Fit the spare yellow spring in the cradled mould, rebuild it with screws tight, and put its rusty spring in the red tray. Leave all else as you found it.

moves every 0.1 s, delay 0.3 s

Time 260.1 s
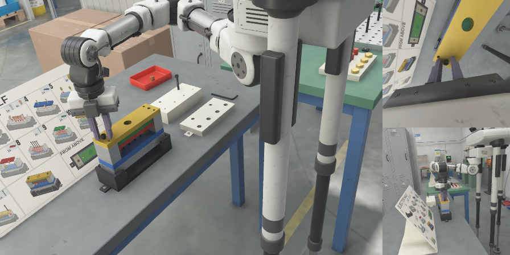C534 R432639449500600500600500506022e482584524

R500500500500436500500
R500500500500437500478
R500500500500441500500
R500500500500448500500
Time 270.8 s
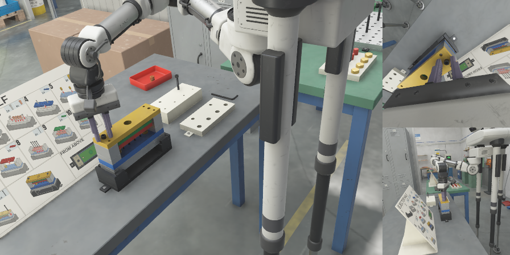C534 R432640449500600500415500448021e484568522

R500500500500436500500
R500500500500436500500
R500500500500436500500
R500500500500436500500
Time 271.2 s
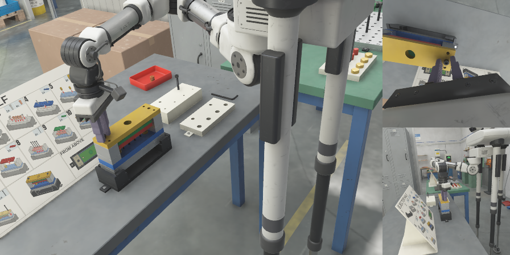C534 R432640449500600500488500401021e483574523

R500500500500436500500
R500500500500436500500
R500500500500436500500
R500500500500436500500e498512500
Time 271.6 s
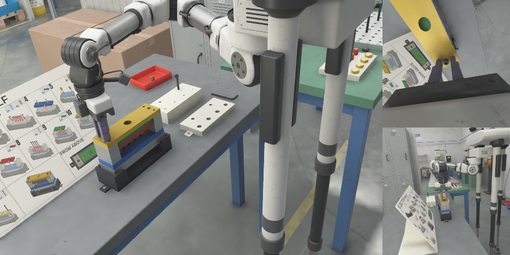C534 R432640449500600500570500428021e482580524

R500500500500436500500
R500500500500436500500
R500500500500436500500
R500500500500436500500
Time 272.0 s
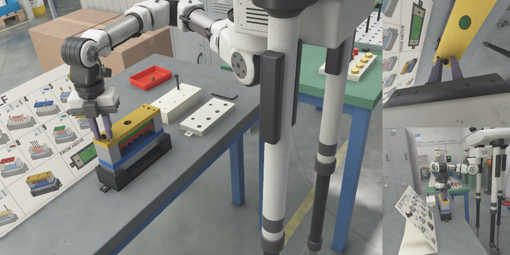C534 R432640449500600500600500510021e482584524

R500500500500436500500
R500500500501436500500e498511500
R500500500501437500479
R500500500500441500500
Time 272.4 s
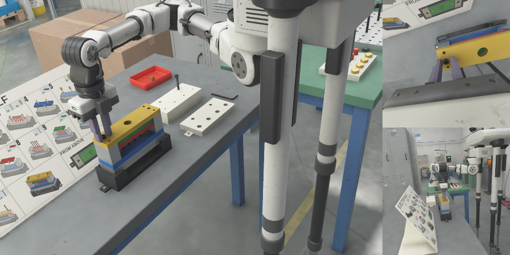C534 R432640449500600500554501584021e482587524

R500500500500448499500
R500500501500467500500
R500500500
hold
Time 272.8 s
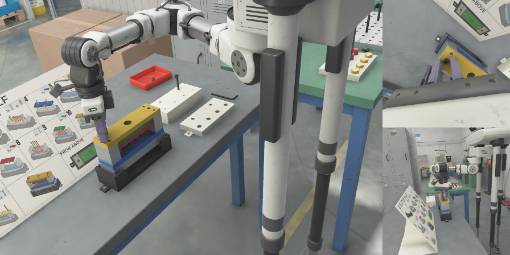C534 R432640449500600500473500596020e481591524

hold
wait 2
R500500500500520500500
R500500500500541500500
R500500500500556500500
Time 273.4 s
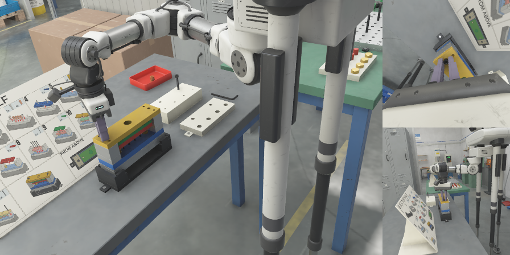C534 R432640449500600500454500589012e481592524

R500500500500561500500e500494499
R500500500500564500500
R500500500500564500500
R500500500500564500500
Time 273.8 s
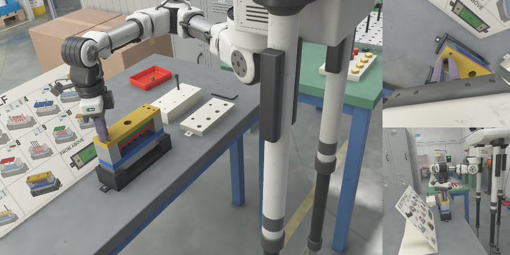C534 R432640449500600500499500600012e481590524

R500500501500564500500e501493500
R500500501500564500500
R500500501500564500500
R500500501500564500500
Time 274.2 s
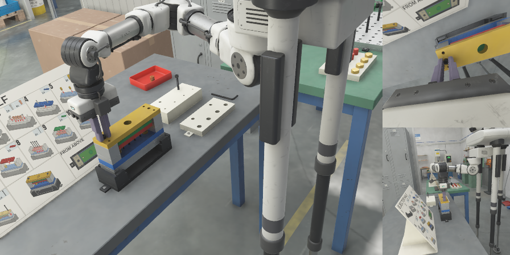C534 R432640449500600500578500563012e482586524

R501500501500564500500
R501500501500564500500e502492500
R501500501500564500500
R501500501500564500500
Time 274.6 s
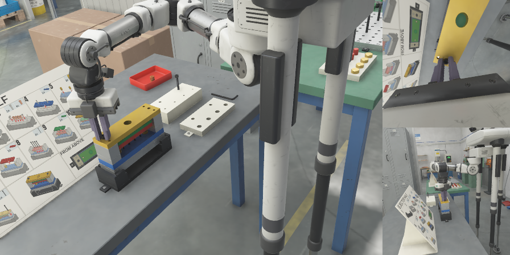C534 R432640449500600500599500490012e482583524

R501500501500564500500
R501500500500564499500
R502500500500564499500
R502500500500564499500e501489498
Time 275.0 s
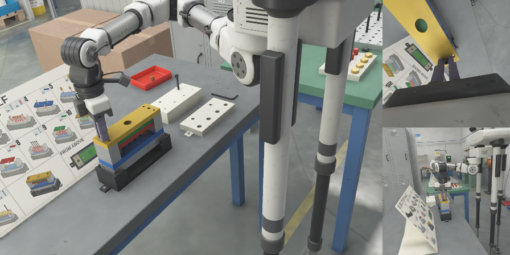C534 R432640449499600500544500410012e483579524

R502500500500564500500
R502500500500563500500
R501500499500563500500
R501500499500559499500
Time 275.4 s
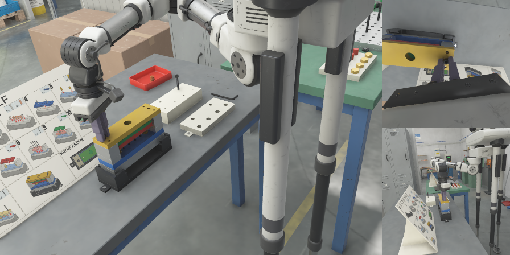C534 R432640449500600500458500409012e483573523

R501500499500552499510
R501500499500532500509
R501500499500513500500
hold
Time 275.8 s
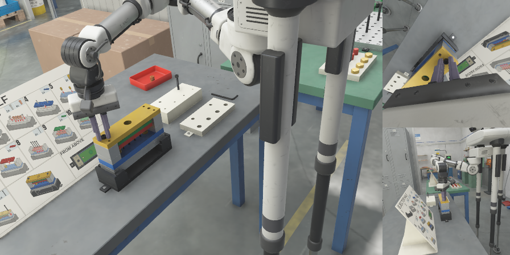C534 R432640449500600500403500474012e484567522

R500500500500497500500
R500500500500479500500e499510503
R500500500500460500500
R500500500500445499500
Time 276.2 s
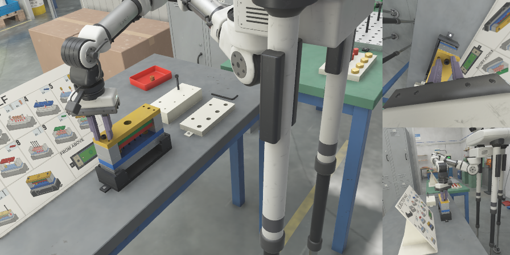C534 R432640449500600500400500503021e484565521

R500500501500439500500
R500500500500437500500
R500500500500437500500
R500500500500436500500
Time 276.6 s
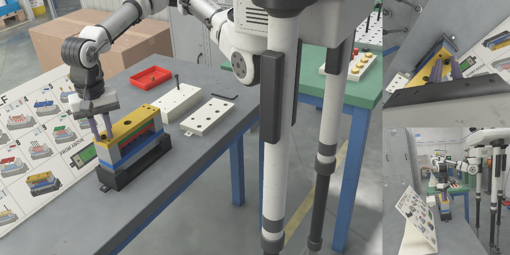C534 R432640449500600500406500467021e484569522

R500500500500436500500e498517503
R500500500500436500500
R500500500500436500500
R499500500500436500500
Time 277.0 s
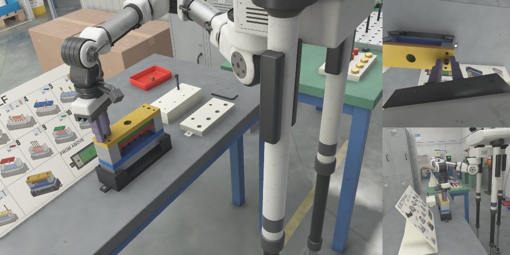C534 R432640449500600500477500403021e483574523

R500500500500436500500
R500500500500436500500
R500500500500436500500
R500500500500436500500e498512500
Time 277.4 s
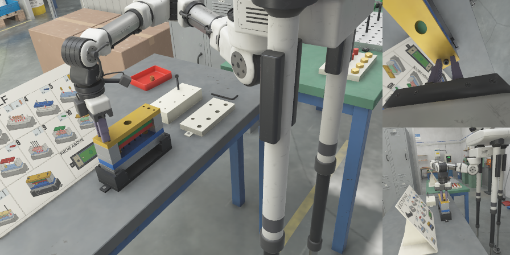C534 R432640449500600500561500421021e483580524

R500500500500436500500
R500500500500436500500
R500500500500436500500
R500500500500436500500
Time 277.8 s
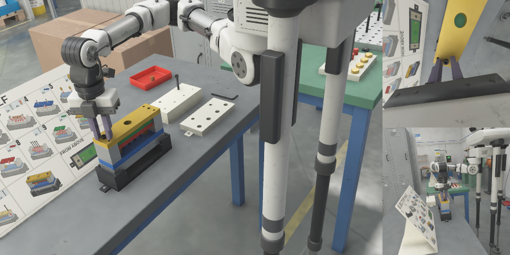C534 R432640449500600500600500499021e482584524

R500500500501436500500
R500500500501436500500e498511500
R500500500500437500479
R500500500500441500500
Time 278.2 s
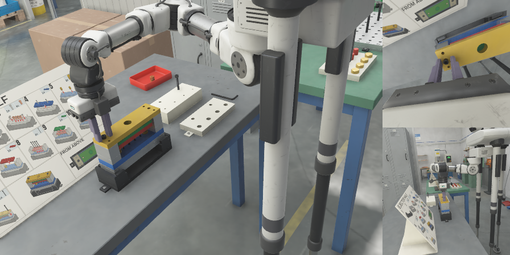C534 R432640449500600499563501577021e482588525

R500500500500448500500
R500500500500467500500
R500500500
R500500500500498500500
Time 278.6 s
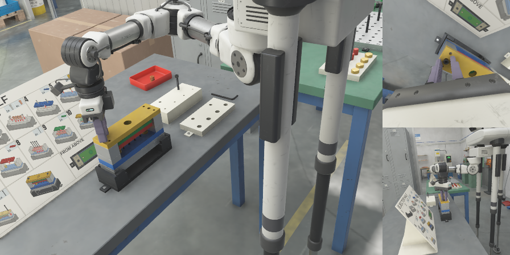C534 R432640449500600500482500598021e481591524

hold
hold
hold
R500500500500520500500
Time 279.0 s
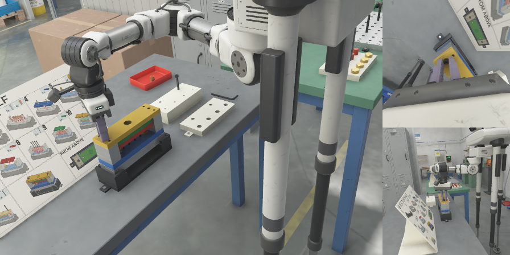C534 R432640449500600500454500589013e481592524

R500500500500541500500
R500500500500556500500
R500500500500561500500
R500500500500564500500e500494499
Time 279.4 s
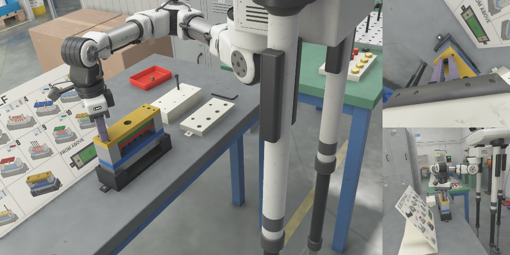C534 R432640449500600500462500592012e481592524

R500500500500561500500
R500500500500547500500
R500500500500532500500
R500500501500524500500
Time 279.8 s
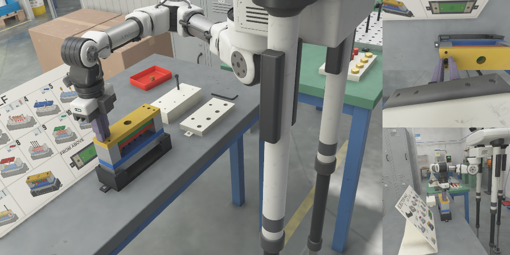C534 R432640449500600500552500585012e481589524

R500500501500521500500
R500500501500521500500
R500500501500524500500
R500500501500538500500e501499501
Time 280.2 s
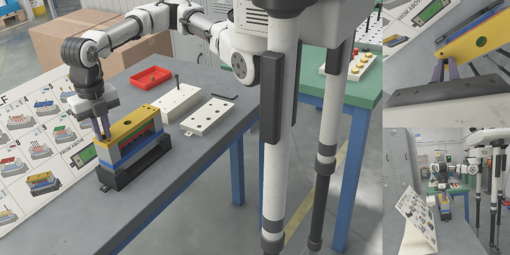C534 R432640449500600500585500553012e481587524

R500500501500553500500
R501500501500561500500
R501500501500563500500
R501500501500564500500
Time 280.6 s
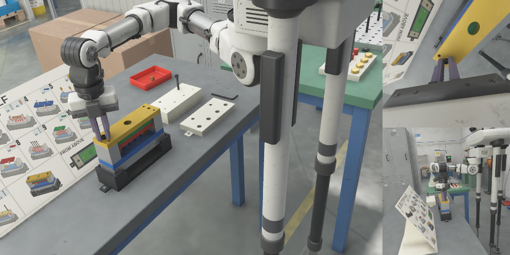C534 R432640449500600500598500521012e482585524

R501500501500562500500
R501500501500548500500
R501500500501532499500
R501500500501523499500
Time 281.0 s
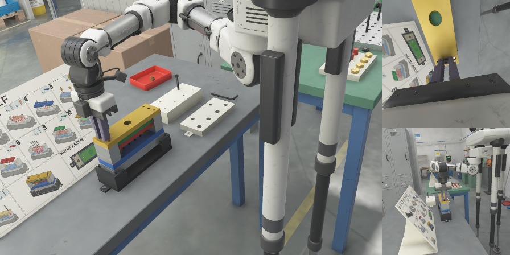C534 R432640449500600499579500439012e482582524

R501500500500521499500
R501500500500521500500
R501500500500523500500e501500501
R501500500500537500500
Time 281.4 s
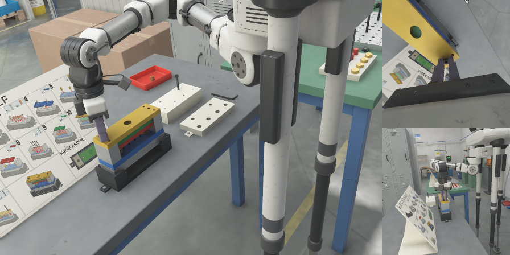C534 R432640449500600500533500406012e482578524

R501500500500550500500
R501500500500545500500
R501500500500532500500
R501500500500523500500
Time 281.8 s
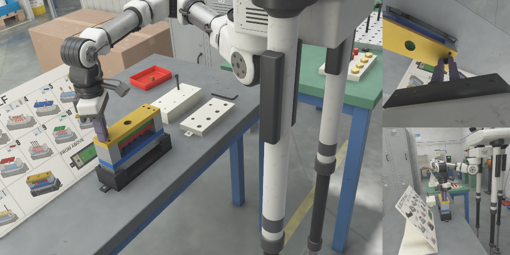C534 R432640449500600500500500400012e483577524

R501500500500521500500
R501500500500521500500
R501500500500524500500
R501500500500537500500
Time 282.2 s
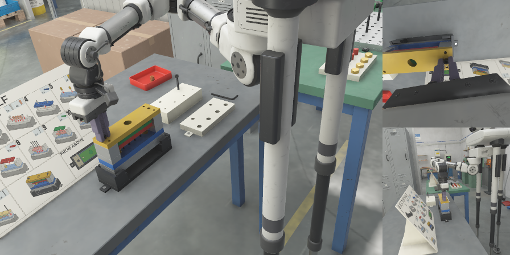C534 R432640449500600500447500415012e483573523

R501500499500552500500
R501500499500557500500e502488498
R500500500500493500500
hold
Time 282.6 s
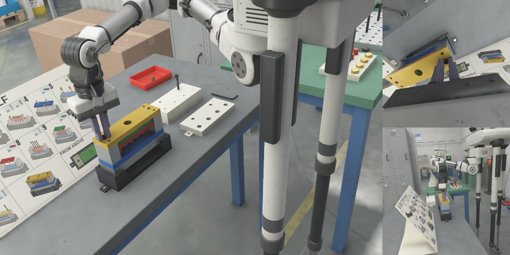C534 R432640449500600500422500438012e484571522

hold
hold
hold
R499500501500500500510
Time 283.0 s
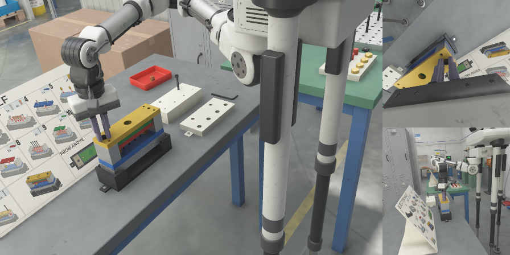C534 R432640449500600500414500449012e484570522

hold
hold
hold
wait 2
R500499500
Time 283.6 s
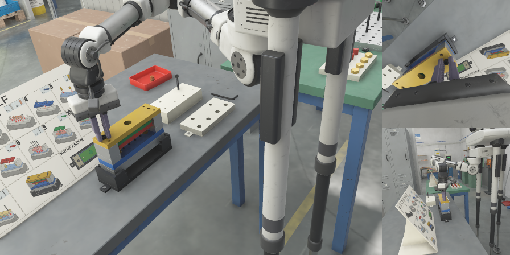C534 R432640449500600500414500449012e484570522

R500492500
R501484501500499500500
R504479510500491500500
R508479521500481500500
R512486535500467500500
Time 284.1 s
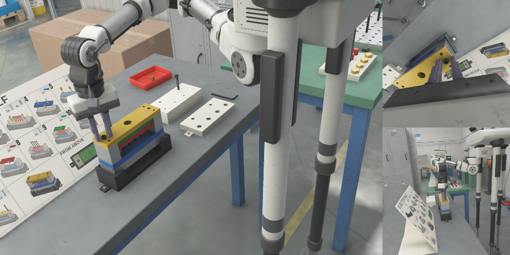C534 R432639449500600500414500449022e484570522

R516494546500456499500
R519500553500450499500
R520501555500447500500
R520501555501447500500
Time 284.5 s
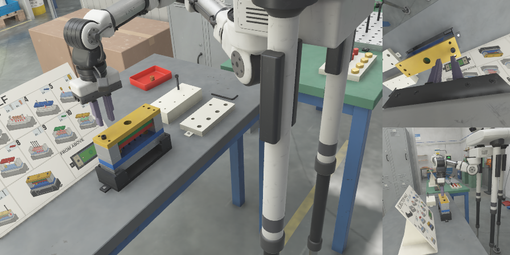C534 R435631457499600500429499429022e492569527

R519500555501447500500
R519501555501447499500
R519501555500447499500
R520501555500446499500
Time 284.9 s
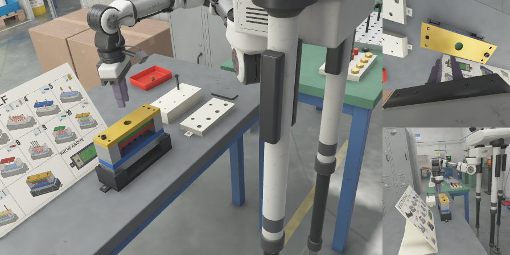C534 R443631478500600500493500400022e513578536

R520500555500446500504e543521502
R520500555500447500500e537520499
R519500554500447500506
R519501553501447500500
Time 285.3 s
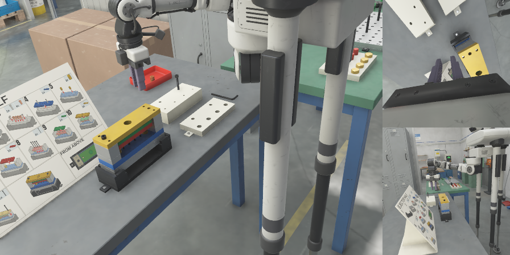C534 R451631498500600500555500416022e533586539

R518500553501448500500e531493495
R519500553501448499500e526490495
R519500554500448499504e522495495
R518503551500449500500e521490494
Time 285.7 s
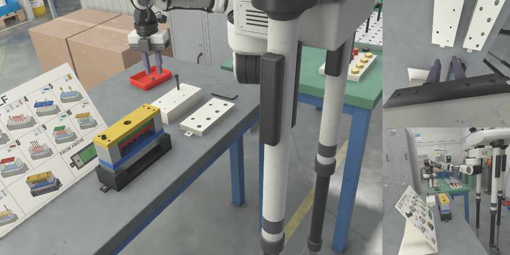C534 R461631522500600500599500485028e548593538

R517505548500453500500e516490495
R512515536501465500500
R507533521500479500500
R503539509500490500500
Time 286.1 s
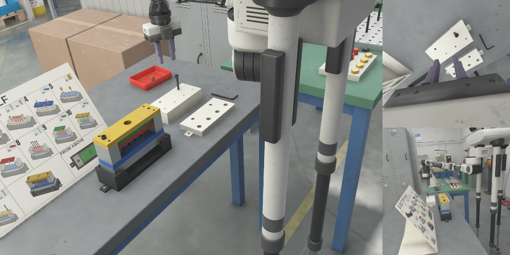C534 R469632544500600500585500553032e557590535

R501530503
R500516500
hold
hold
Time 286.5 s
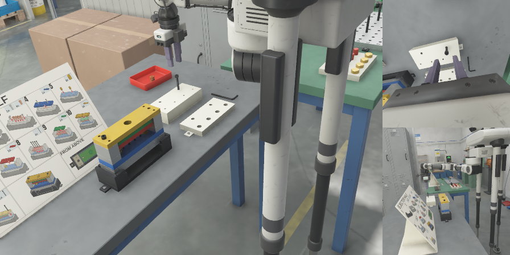C534 R473642554500600500561500579032e561594534

hold
R500504499
R500509499
R500514500
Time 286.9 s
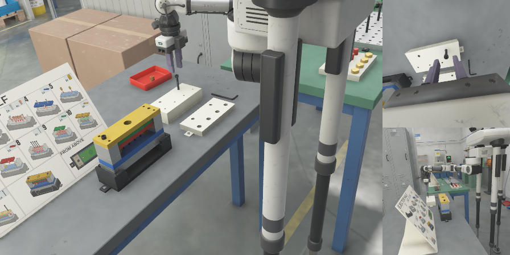C534 R473646554500600500561500580032e561596534

R500515500
R500512500
R500509500
hold
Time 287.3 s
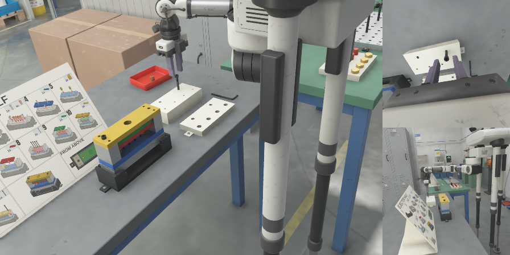C534 R473650554500600500561500580032e561597534

hold
R500500500
R500500500500500500468
hold
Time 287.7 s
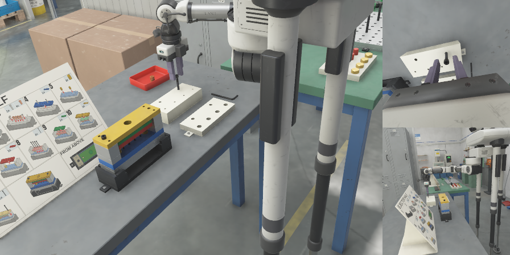C534 R473653554500600500561500580032e561599534

hold
hold
hold
hold
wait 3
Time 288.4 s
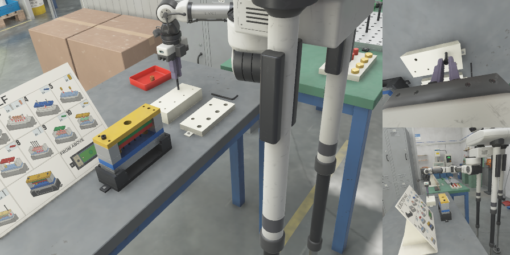C534 R473653554500600500561500580012e561599534

hold
R500492500
R500482500
R500465500
R500453499
R500445499
R500444497500499500500e496459498
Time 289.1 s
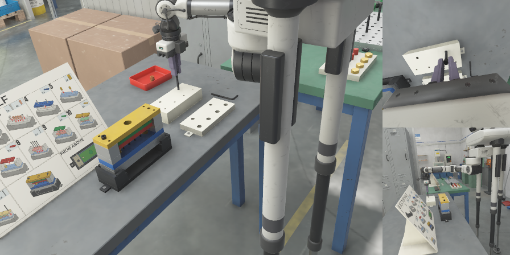C534 R473649554500600500561500580012e561597534

R498446491500497500500e497457496
R496450481500494500500
R493461467500490500500
R490473456500486500500
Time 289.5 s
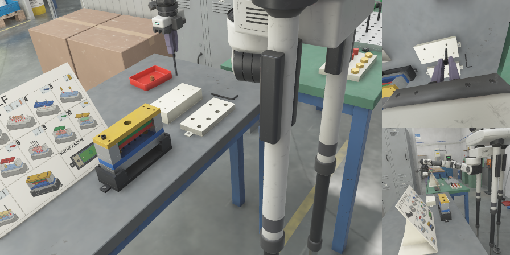C534 R473627553500600500560500580012e560585534

R489486449500484499500
R489495446499483500500
R488500444499483500500
R488500444499483500500
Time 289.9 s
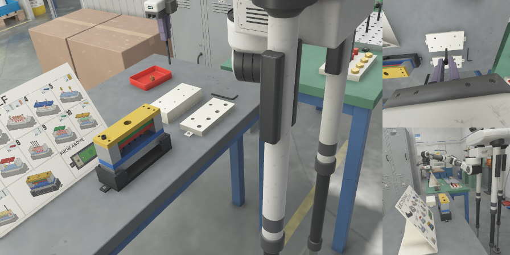C534 R469612539500600501547499588012e558574533

R488500444500483500500
R488500445500483500500
R488501445500483500500e468492502
R488501445499483500500e465492501
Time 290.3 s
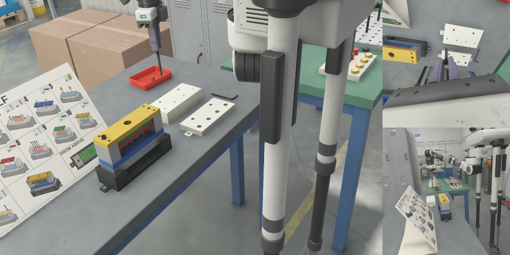C534 R464612517500600500524499597012e551573534

R488500446499483500500e463492500
R489501450499484500500
R493506465500489500500
R496510481499494500500
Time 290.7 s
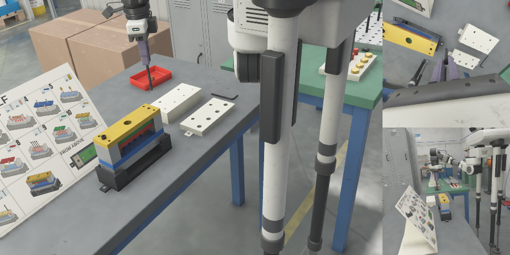C534 R458612494500600501500499600012e539570536

R499508494
hold
hold
R500500500
